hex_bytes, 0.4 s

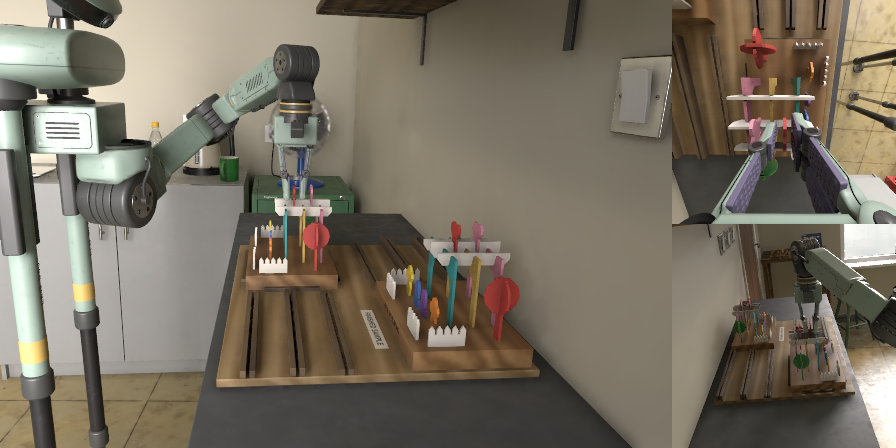R -77 211 1089, 0 100 0, -99 0 -11, 18. Base. Camera 386, 1 25 97, 100 -3 0

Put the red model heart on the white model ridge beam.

803808794800800800D55800800800
